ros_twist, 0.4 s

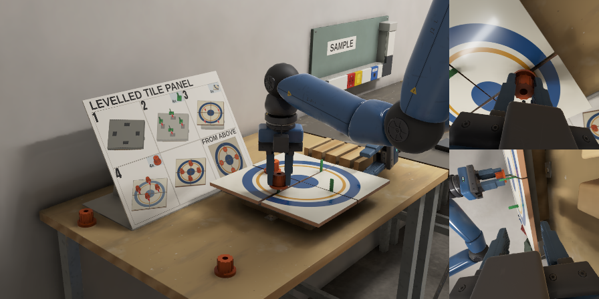R 402 -103 71, -1 98 -18, 0 -18 -98, 52. L 480 154 91, 0 0 -100, 77 64 0, 28. Base. Camera -206 1079 579, 64 -69 -34, -74 -68 0

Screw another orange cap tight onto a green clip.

right_twist: {linear: {x: 0.000, y: 0.000, z: 0.000}, angular: {x: 0.00, y: 0.00, z: 0.00}}
right_gripper: {position: 0.052}
left_twist: {linear: {x: 0.001, y: -0.002, z: -0.001}, angular: {x: 0.00, y: 0.01, z: -2.24}}
left_gripper: {position: 0.000}
cmd_vel: {linear: {x: 0.000, y: 0.000}, angular: {z: 0.000}}
